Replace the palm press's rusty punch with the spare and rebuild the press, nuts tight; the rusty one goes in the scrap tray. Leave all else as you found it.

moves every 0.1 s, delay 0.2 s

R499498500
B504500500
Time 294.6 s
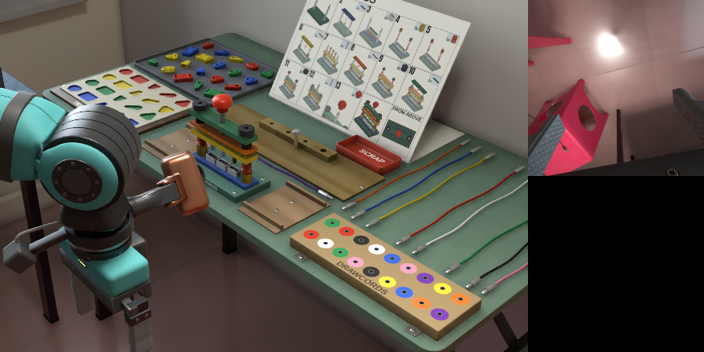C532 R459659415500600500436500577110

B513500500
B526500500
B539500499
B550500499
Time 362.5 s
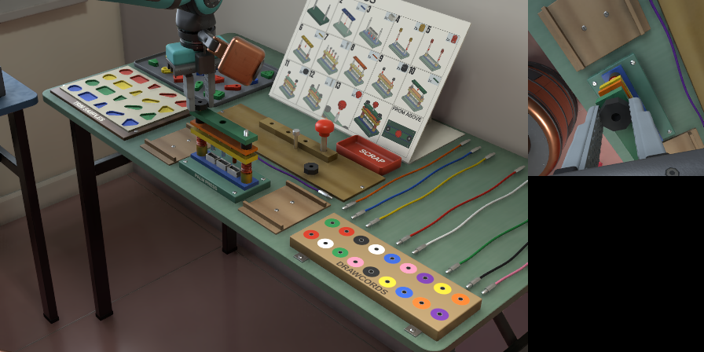C532 R471675593500600500580500560028

R500499499500431500500
R500499499500431500500
R500499499500431500500
R500499499500431500500
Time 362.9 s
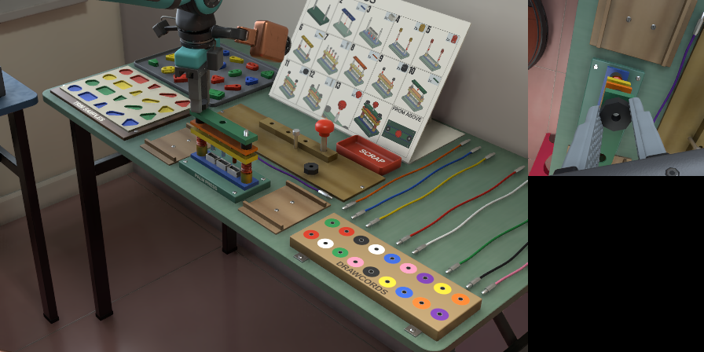C532 R471675593500600500514500599028

R500499499499431500500
R500499499499431500500
R500499499499431500500
R500499499499431500500
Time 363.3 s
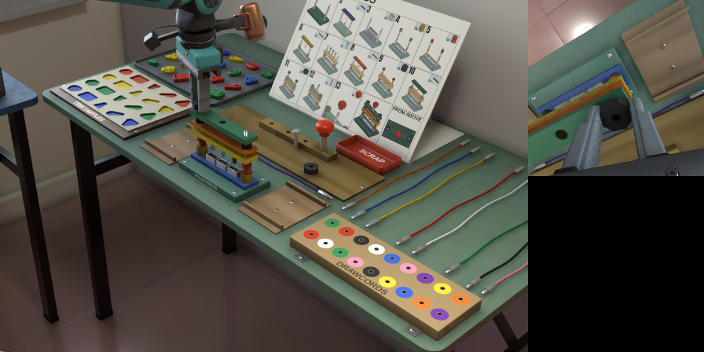C532 R471675593500600500440500580028

R500499499499431500500
R500499499499431500500
R500499499499432500500
R500499499499432500500
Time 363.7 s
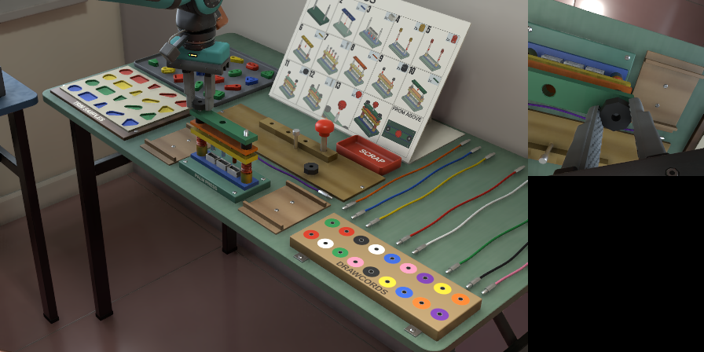C532 R471675593500600500401500513028

R500499499499431500500
R500499499499431500500
R500499499499431500500
R500499499500431500500
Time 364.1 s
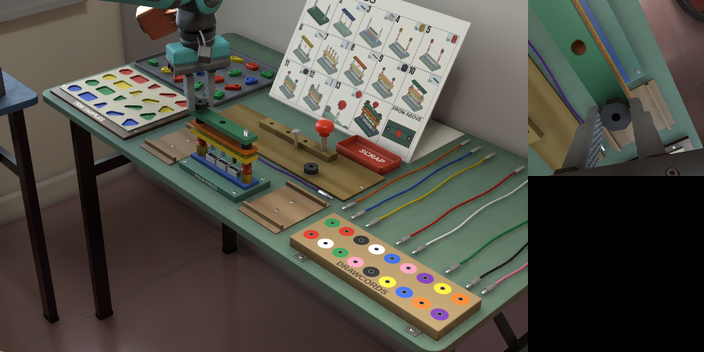C532 R471675593500600500420500439028

R500499499500431500500
R500499499500431500500
R500499499500431499500
R500499499500435499500
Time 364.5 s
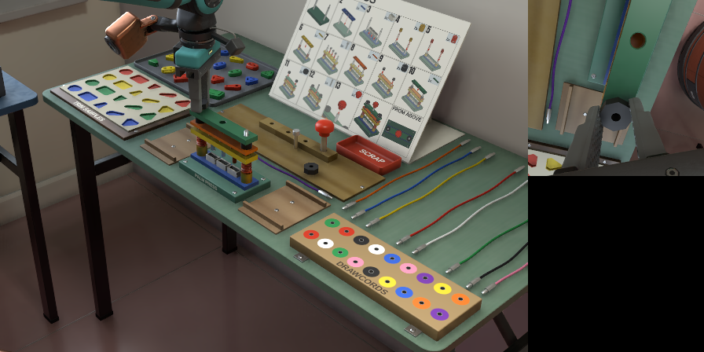C532 R471675593499600500487500401028

R500499499500451499500
R500499499500471499510
R500499499500488500508
hold
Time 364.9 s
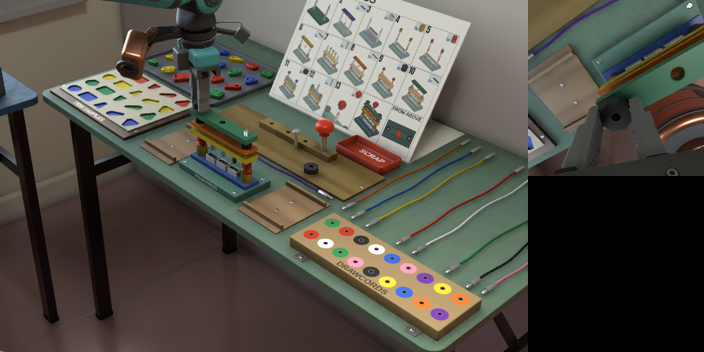C532 R471675593500600500546500411031

hold
R499498500500504499500
R499498500500522499500
R499498499500543499500
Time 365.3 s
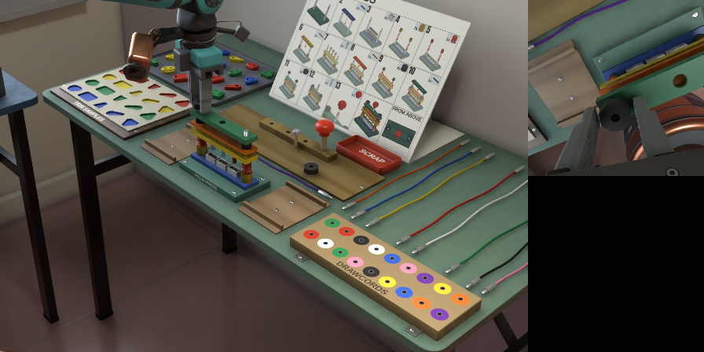C532 R471675593500600500549500413036

R500499499500560500500
R500499499501567500500
R500499499501568500500
R500499499501569500500
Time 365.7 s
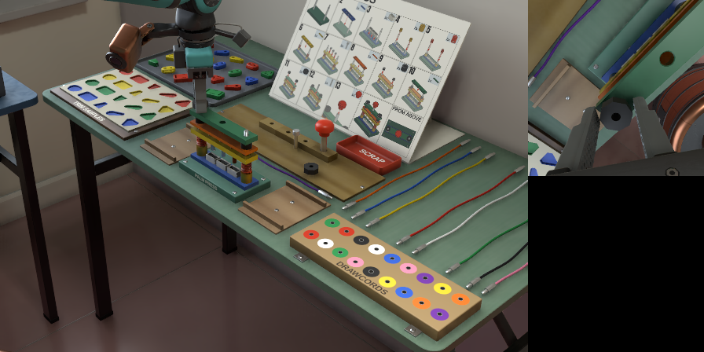C532 R471675593500600499495499400036

R499499499501568500500
R500499499501569500500
R499499499501568500500
R500498499500569500500
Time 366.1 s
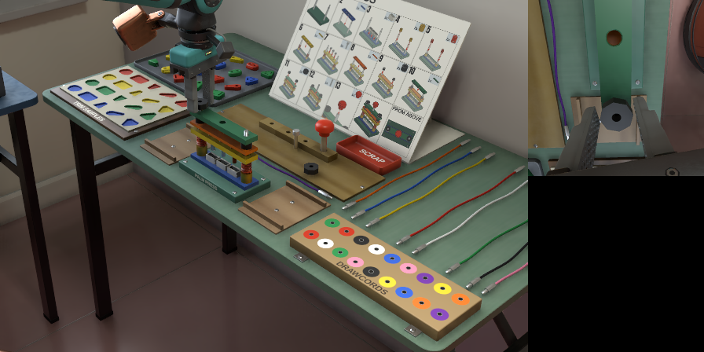C532 R471675593500600500426500433036

R499499499500568500500
R500499500500568499500
R499499500501568499500
R499498499501568499500
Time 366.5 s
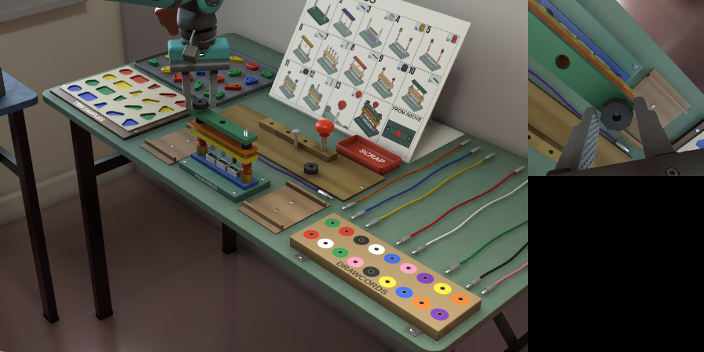C532 R471675593499600499400499505036

R499498499501569499500
R500499499500569499500
R500499499500569499500
R500499499500568500500
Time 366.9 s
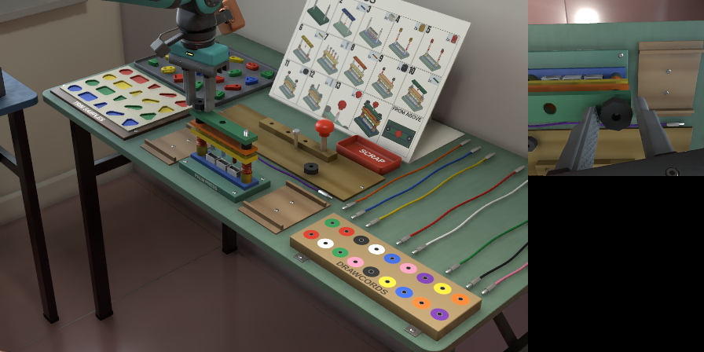C532 R471675593500600500433500574036

R499499499500568500500
R499499499500568500500
R499499500500568499500
R500498500500568499500
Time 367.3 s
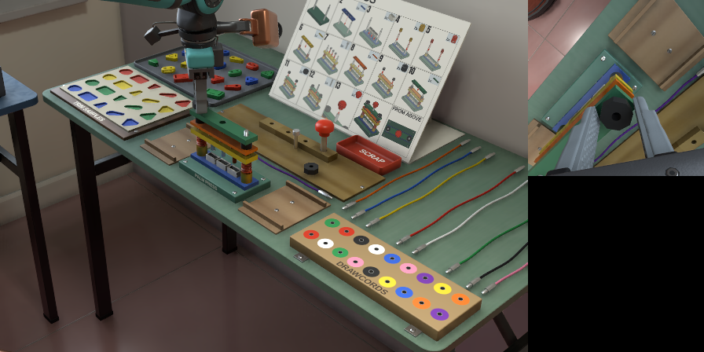C532 R471675593499600500505500600036

R500498499500568500500
R500499499500569500500
R499499499500569500500
R499499499499569500500
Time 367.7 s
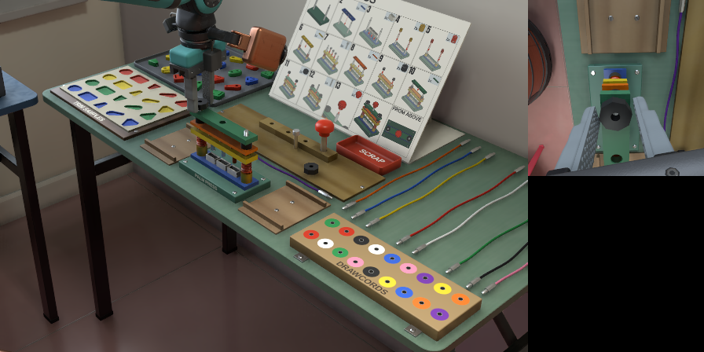C532 R471675593500600501574500568036

R499499499500568500500
R500499499500564500500
R500499500500546500500
R500498500500526501500
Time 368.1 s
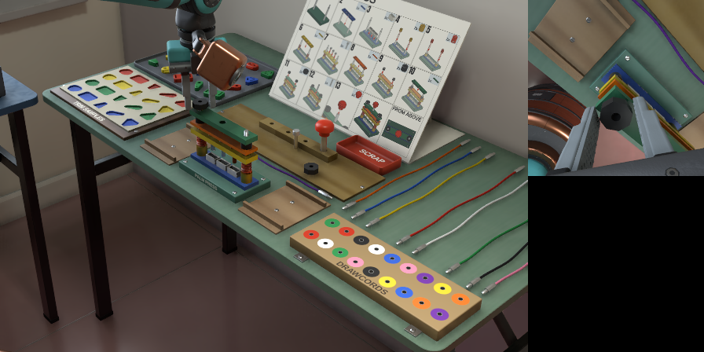C532 R471675593501600500600499497036

hold
hold
R499499499
hold
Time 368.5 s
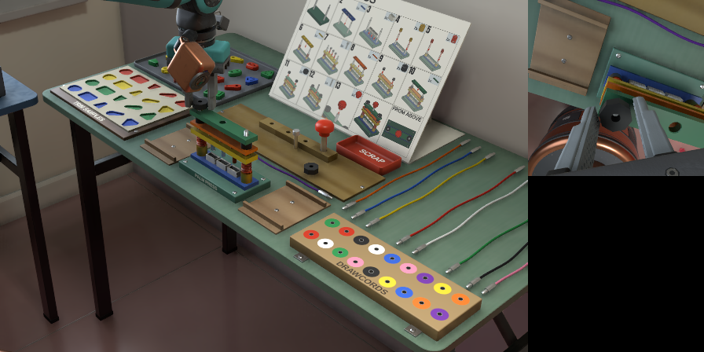C532 R471675593500600500597500474036

hold
R500499499500499500479
hold
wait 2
R500499499500497500500
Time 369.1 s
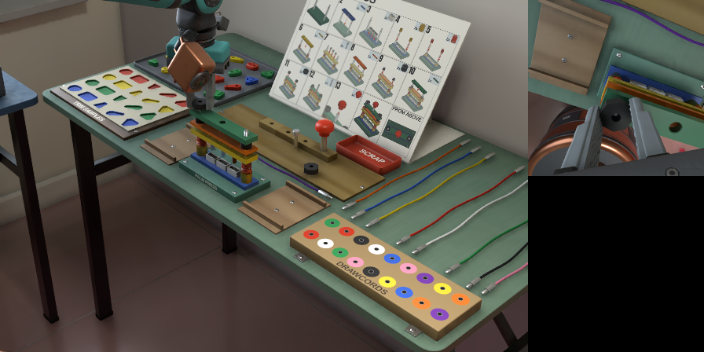C532 R471675593500600500597500475028

R500499499500479500500
R500499499500458500500
R500499499500441500500
R500499499500434500500
R500499499500432500500
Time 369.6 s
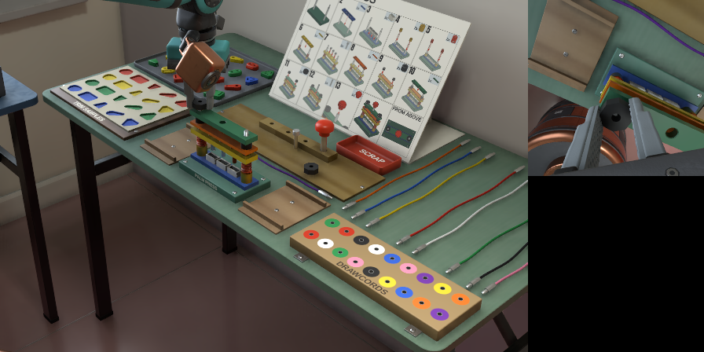C532 R471675593500600500600500502028

R500499499500431500500
R500499499500431500500
R500499499500432500500
R500499499500432500500
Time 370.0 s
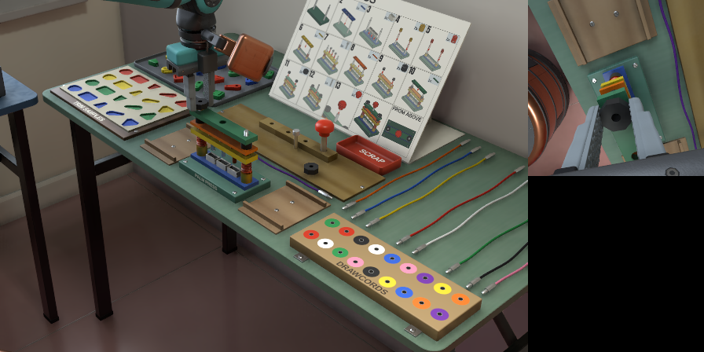C532 R471675593500600500571500571028

R500499499500432500500
R500499499500432500500
R500499499500432500500
R500499499500432500500
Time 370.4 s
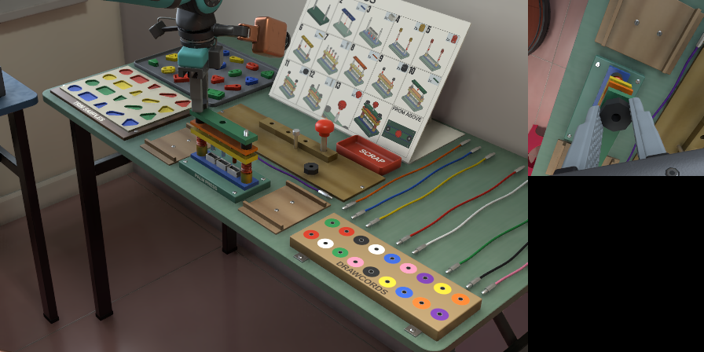C532 R471675593500600500501500600028

R500499499500431500500
R500499499500431500500
R500499500500431500500
R500499500500432500500
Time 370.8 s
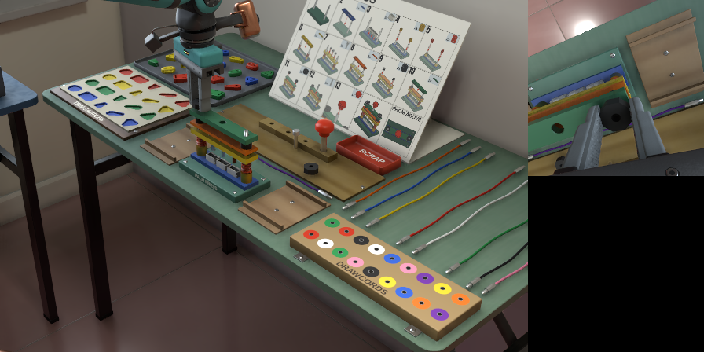C532 R471675593500600500430500572028

R500499500500432500500
R500499500500432500500
R500499500500432500500
R500499500500432500500
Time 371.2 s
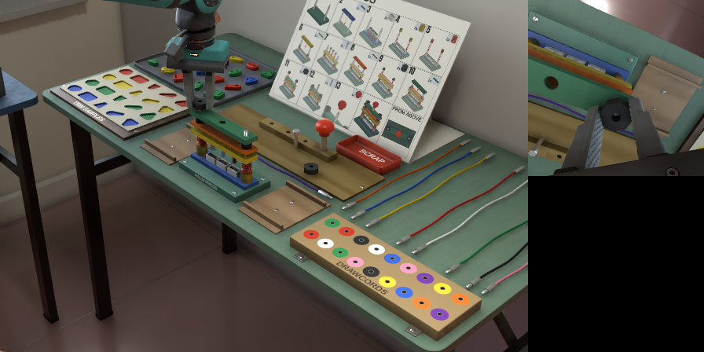C532 R471675593500600500400500502028

R500499500499432501500
R500499500499432501500
R500499500499432500500
R500499500499432500500
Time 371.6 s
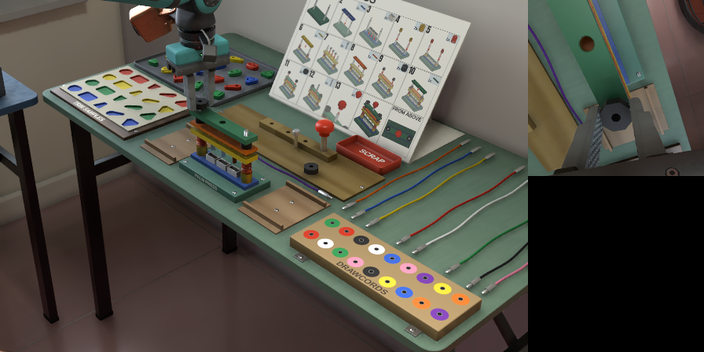C532 R471675593500600500428500431028

R500499499499432500500
R499499499499432500500
R499499499499435500500
R499499499499452500500
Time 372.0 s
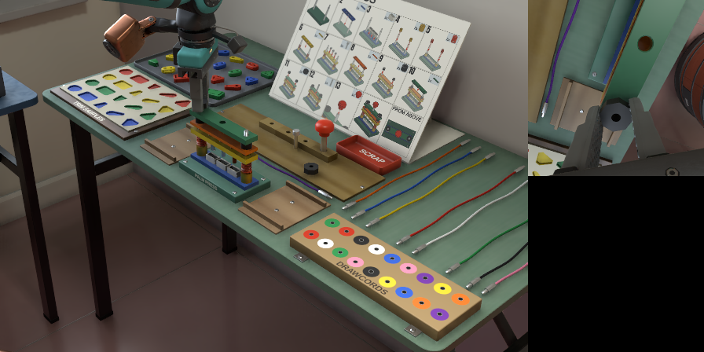C532 R471675593500600501497501400028

R499499499499471500510
R500499499499488500508
hold
hold
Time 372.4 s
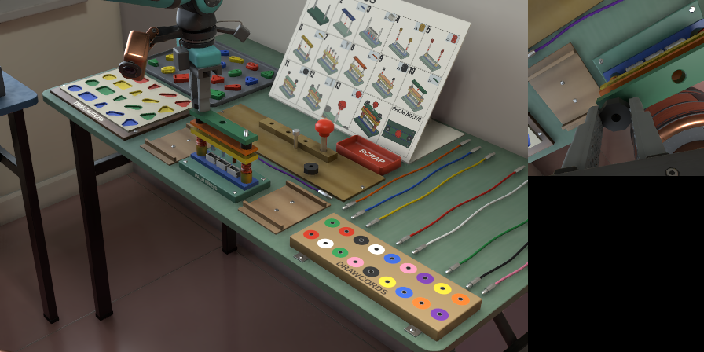C532 R471675593500600500548500412038

R499498499500504499500
R499498499500522499500
R499498499500544499500
R500499499500561500500
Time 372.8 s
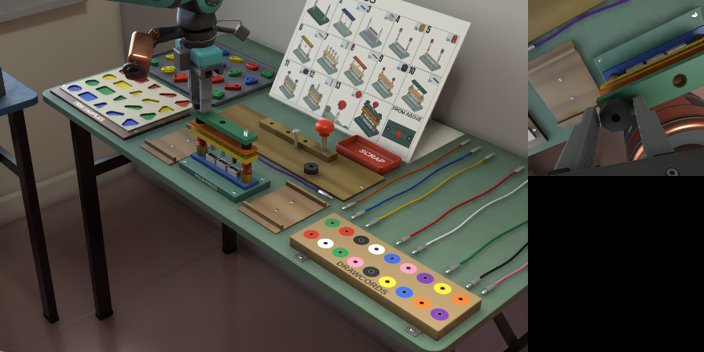C532 R471675593500600500547500412036

R500499500501568500500
R500499499501569500500
R499499499501569500500
R499499499501569500500
